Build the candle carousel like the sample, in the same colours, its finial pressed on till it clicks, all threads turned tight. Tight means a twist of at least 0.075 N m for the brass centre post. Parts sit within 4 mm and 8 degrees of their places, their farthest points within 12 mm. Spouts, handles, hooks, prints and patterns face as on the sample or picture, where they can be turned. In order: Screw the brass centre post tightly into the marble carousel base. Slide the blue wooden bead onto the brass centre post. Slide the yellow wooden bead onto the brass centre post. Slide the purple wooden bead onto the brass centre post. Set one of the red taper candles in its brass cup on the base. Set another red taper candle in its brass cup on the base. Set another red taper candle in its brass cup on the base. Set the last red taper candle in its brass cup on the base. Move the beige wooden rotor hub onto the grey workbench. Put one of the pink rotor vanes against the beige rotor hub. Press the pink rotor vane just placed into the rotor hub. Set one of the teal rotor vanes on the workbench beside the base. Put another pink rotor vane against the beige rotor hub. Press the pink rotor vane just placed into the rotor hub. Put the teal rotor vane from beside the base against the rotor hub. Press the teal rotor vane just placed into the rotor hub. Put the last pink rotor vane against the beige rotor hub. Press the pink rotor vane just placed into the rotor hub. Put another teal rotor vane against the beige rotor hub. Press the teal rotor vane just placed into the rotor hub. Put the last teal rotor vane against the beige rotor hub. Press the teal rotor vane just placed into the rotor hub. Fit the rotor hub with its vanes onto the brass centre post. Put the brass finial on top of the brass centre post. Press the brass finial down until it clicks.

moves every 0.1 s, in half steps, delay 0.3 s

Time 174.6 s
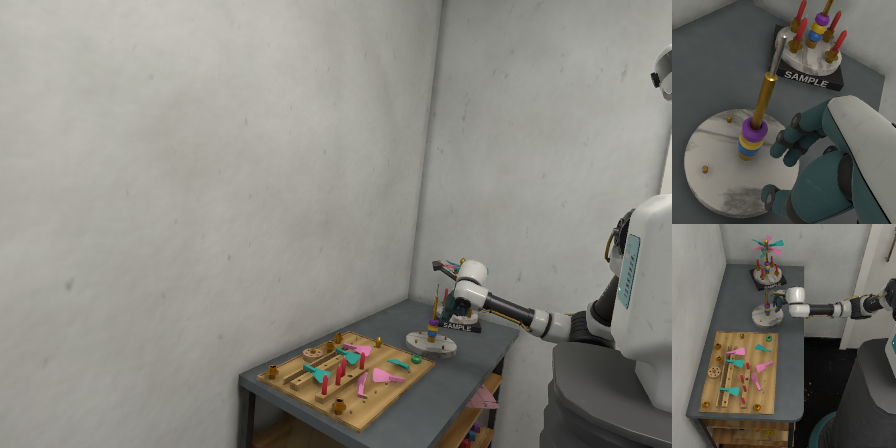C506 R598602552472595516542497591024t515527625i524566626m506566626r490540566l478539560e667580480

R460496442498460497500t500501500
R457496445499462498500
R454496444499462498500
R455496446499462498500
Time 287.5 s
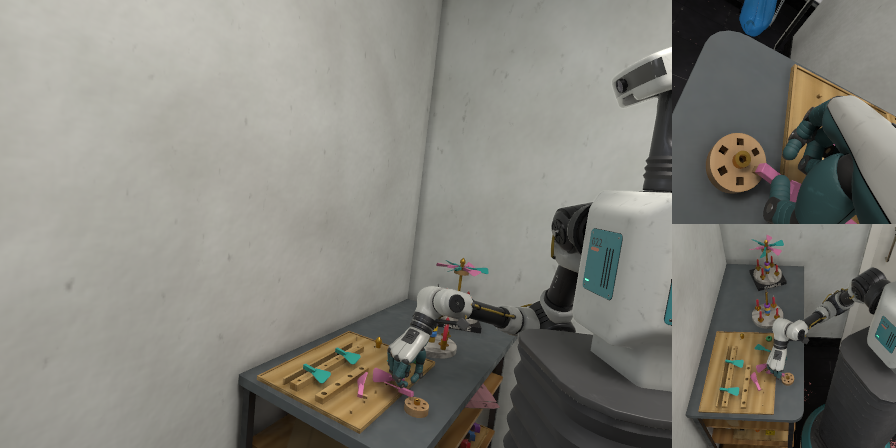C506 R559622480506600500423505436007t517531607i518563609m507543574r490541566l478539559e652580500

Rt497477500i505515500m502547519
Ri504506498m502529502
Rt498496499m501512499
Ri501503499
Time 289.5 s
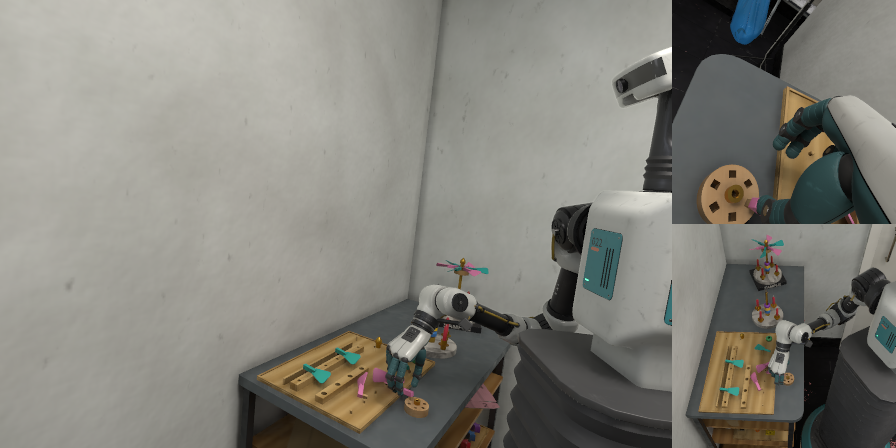C506 R556619474500600500423500437043t515517624i524575625m506575625r490541566l479539559e650586491

R499514496
R501514494500500500500
Rt499496501
R502508499
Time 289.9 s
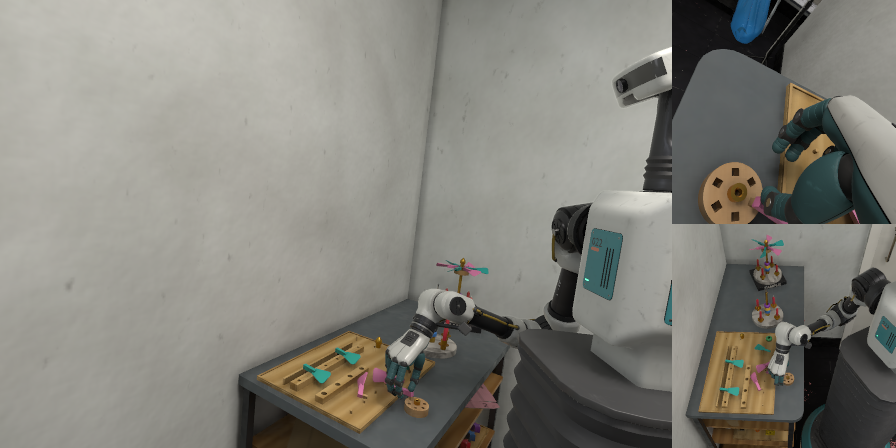C506 R556621474500600500423500437035t515523624i523573625m506573625r490540566l479539559e650587489

R500506500t498495501
hold
Rt498494501
Rt498495501
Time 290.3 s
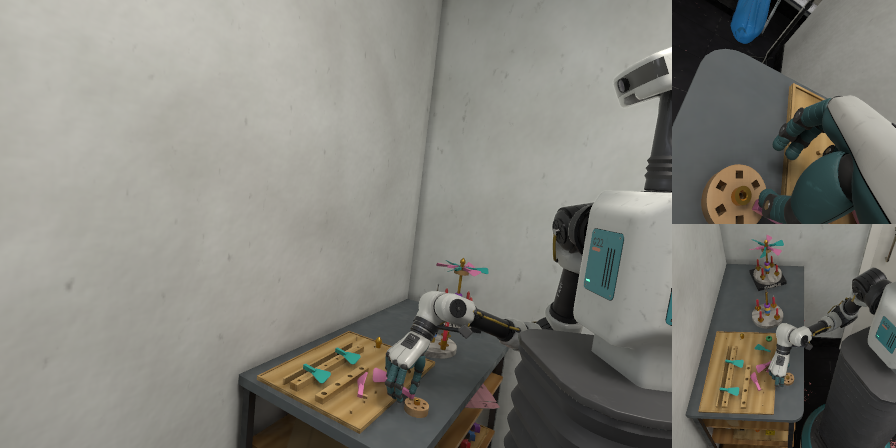C506 R556622473500600500423500437038t516522624i524575625m506574625r490540566l479539560e651587488

hold
hold
hold
Rt499500500
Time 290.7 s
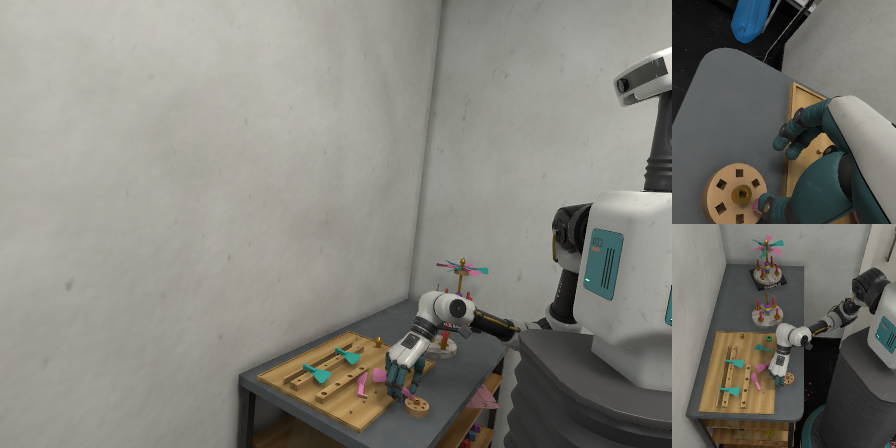C506 R556623473500600500423500437042t515518625i524575625m506574625r490540566l479539560e651587488

hold
Rt500501500
R500504500
R499504503t500502499
R499506506
R499510503
R497514499t499501500
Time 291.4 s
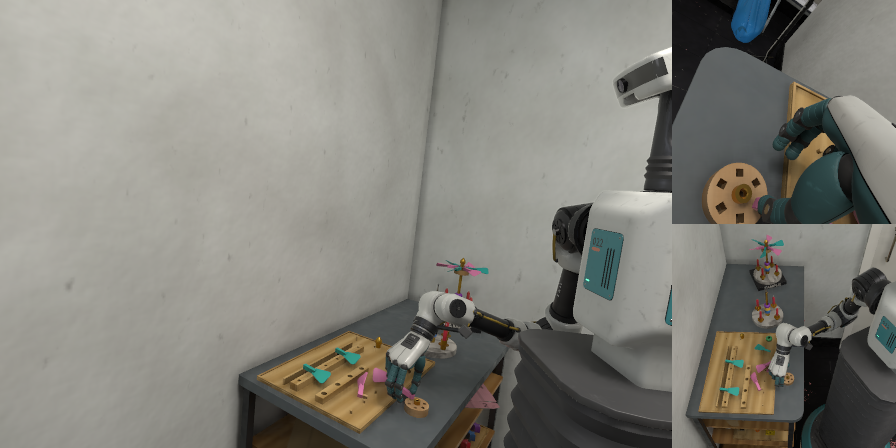C506 R556623473500600500423500437042t515517625i524575625m506574625r490540566l479539560e651587488

R499518498
R499522498t498502501
R499526498498500501500
R499524498
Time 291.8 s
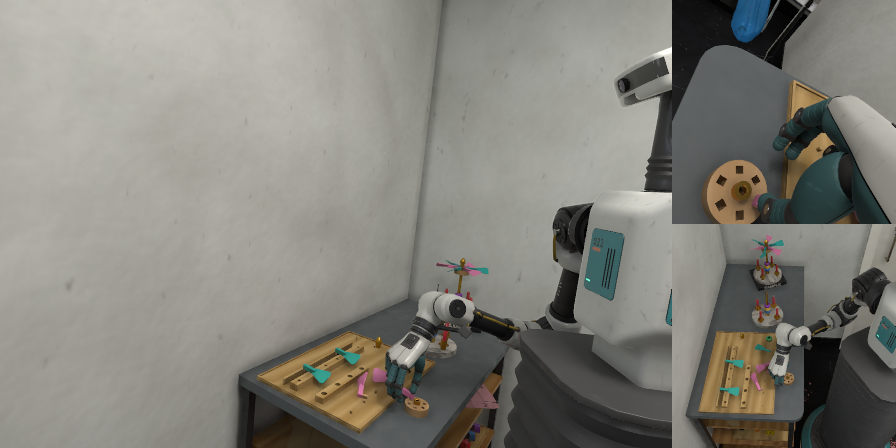C506 R556623474500600500423501437041t516518624i524575625m506574625r490540566l479539560e651587489

hold
hold
R500520500t498503501
R500512500
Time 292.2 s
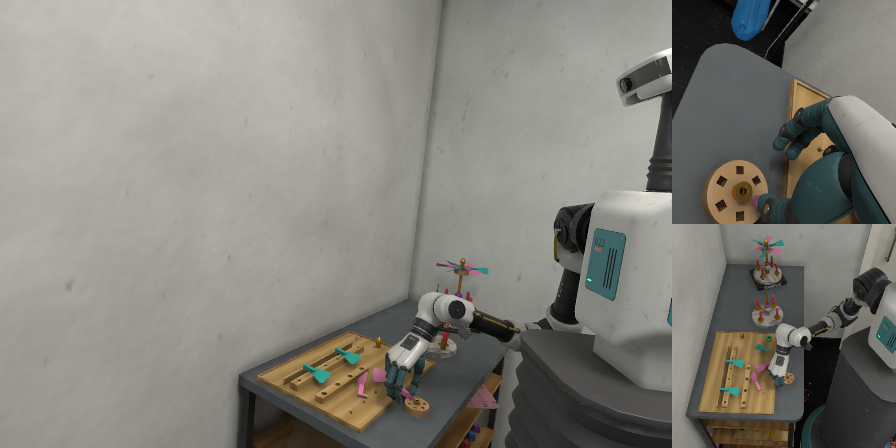C506 R556624474501600501423501437041t516518624i524575625m506574625r490540566l479539560e650588487

R496498505t497503500
R490482514t498507500i500495500m500496501
R475464531497498502500t499507499
R463452546496496501500t501506500i500495500m500495500
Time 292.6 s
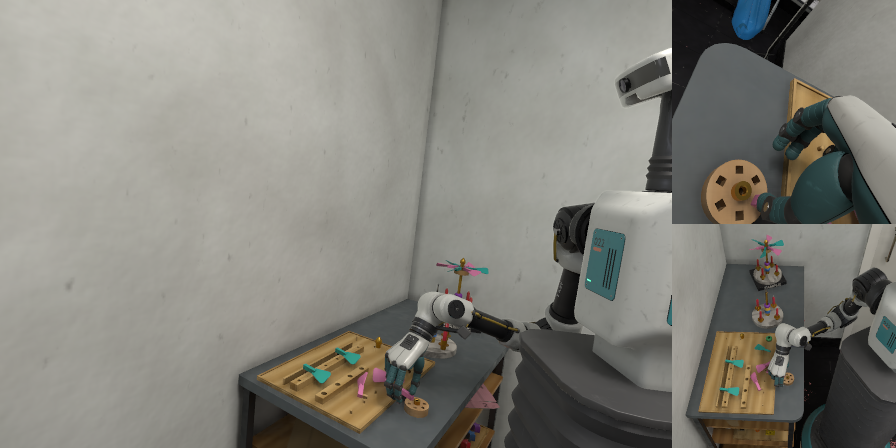C506 R556623474501600501423502437040t516519625i524575625m506574625r490540566l479539560e650588487

R452458565496496498500t501504500i500495500m500494500
R441468579496496498500t501502500i500499500m500498500
R434476586496496498500t501506498i500496499m500496499r500500498l500500498
R435482588496496498500t500502499i500499499m500499499r499500500l500500499
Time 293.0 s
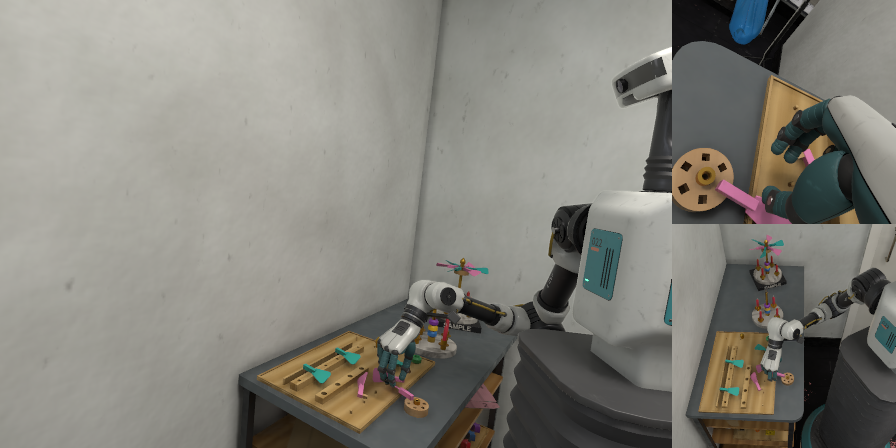C506 R550617482501600499424500435028t514526624i524569625m506569625r490540566l479539560e646582500

R435488590499496498500t500505499i500497500m500497499r500500499l500500499
R435492590499496498500t501507499i499496500m500496499r500500497l500500497
R434498589498496497500t501508498l501500497
R435502588498496497500t500495501i500501500m500501501r500500502l500500501
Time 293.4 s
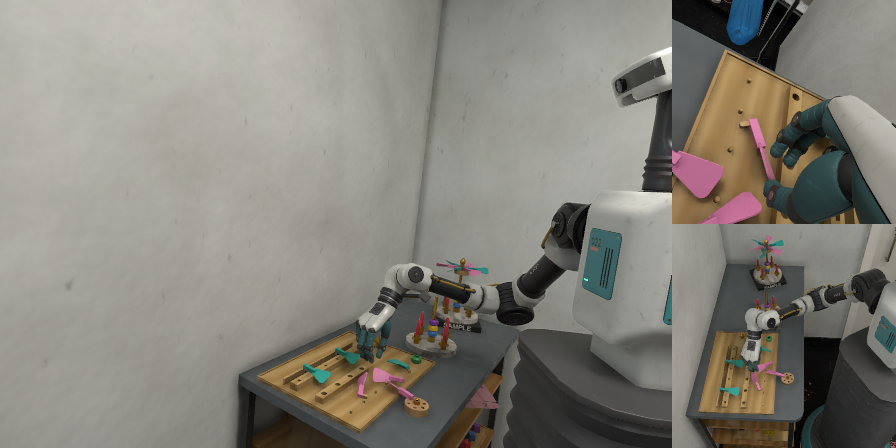C506 R537612501503600496426500433020t515531623i524566625m506565625r490540565l479539559e632573512

R443508578499496498500t499492502r500500502l500500502
R455510563499496498500m500503501
R471510543r500500501l500500501
R481506526
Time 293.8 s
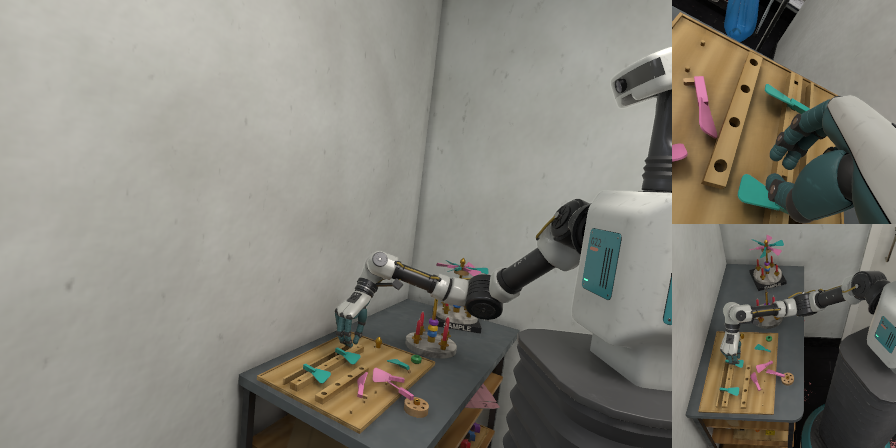C506 R523613520506600493428499431015t516534623i523564625m506563625r490540564l479539558e611569511

R495502510502500499500
hold
hold
hold
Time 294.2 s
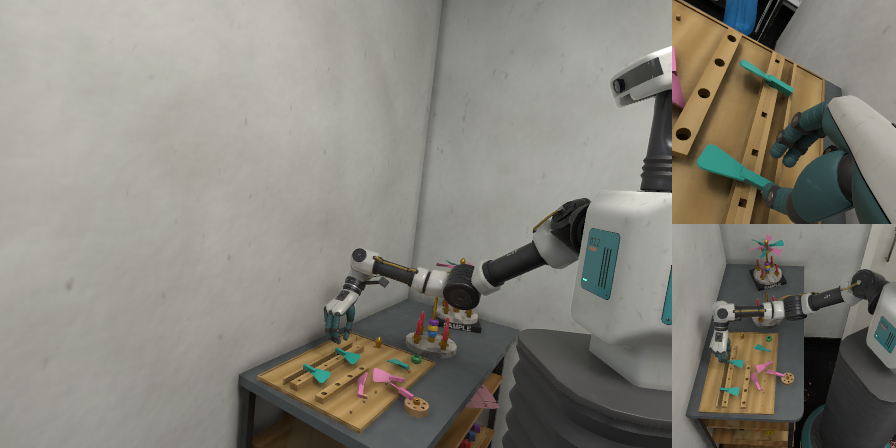C506 R516615528507599492429499430022t515528625i523566625m506565625r490540566l478539559e596563508

hold
R503496498
R505496497
hold
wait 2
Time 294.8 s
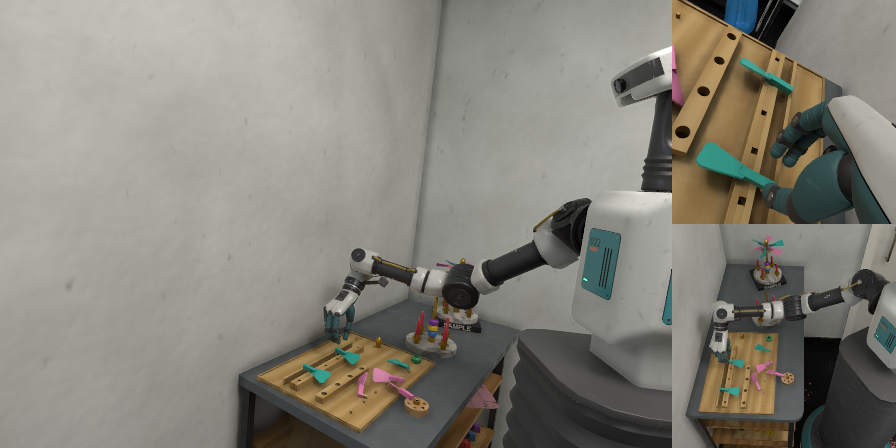C506 R517615528507599493429500430022t515528625i523566625m506565625r490540566l478539559e595563507

Rt500499500i500502501
Rt500491502i499511503m499492494
Rt500477502i498526502m499479476
Rt501469500i495532499m499478459
Rt500469497i494525497m501487462
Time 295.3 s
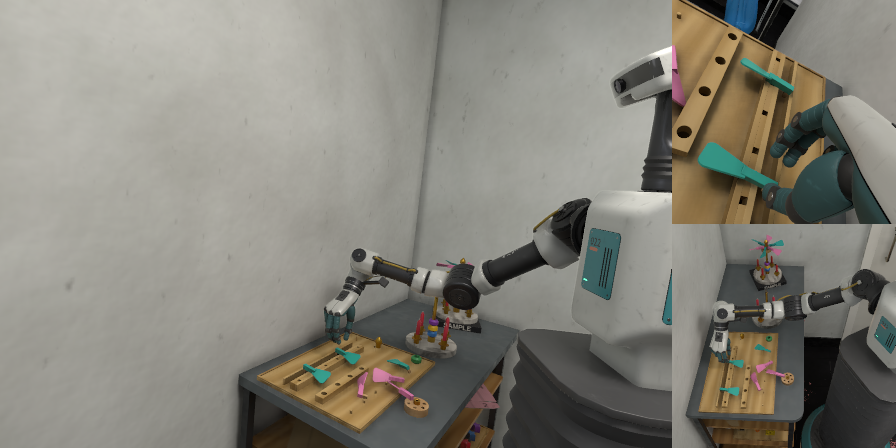C506 R517615528507600493429500430023t515528625i523567626m506565625r490540566l478539559e595563508

Ri494514497m501499475
Rt500489497i496507497m501501488
hold
Rm500500497
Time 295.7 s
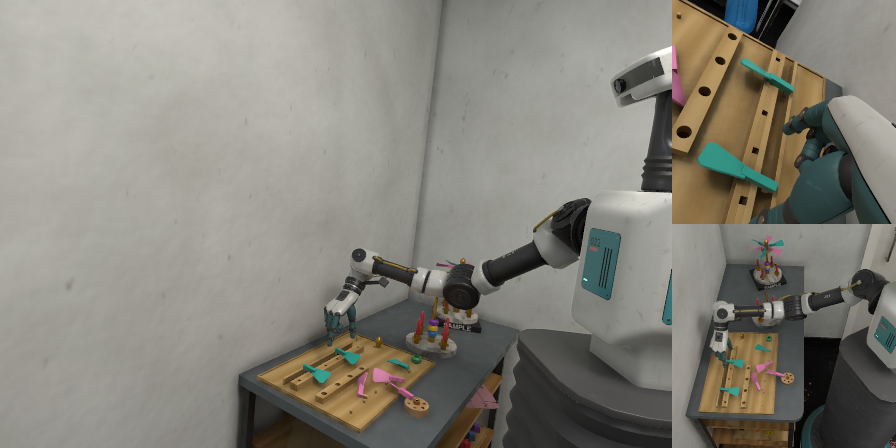C506 R517615528507600493429500430062t515495625i518600626m506542583r490540566l478539559e595563508

Rt500499500
hold
Rt500511501i500495500
R502496499502500503500t500517501i500489500
